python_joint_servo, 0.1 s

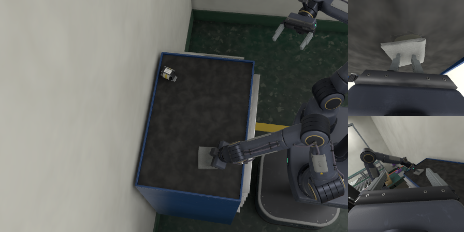R joints -17 -29 -48 105 47 93 104, 271 -302 328, 44 89 -7, 84 -44 -32, 110. L joints 120 -44 117 109 50 26 -42, 527 120 18, 49 -9 -87, 17 99 0, 30. Torso joints 517. Camera 471 589 1667, 14 -36 -92, -98 -16 -8
right.servo_j([-0.289, -0.513, -0.830, 1.832, 0.820, 1.615, 1.812])
right.gripper.move(0.110)
left.servo_j([2.095, -0.775, 2.034, 1.907, 0.865, 0.446, -0.728])
left.gripper.move(0.030)
torso.move(0.517)

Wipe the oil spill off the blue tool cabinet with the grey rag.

right.servo_j([-0.289, -0.513, -0.827, 1.832, 0.820, 1.614, 1.814])
left.servo_j([2.156, -0.752, 2.055, 1.907, 0.866, 0.434, -0.780])
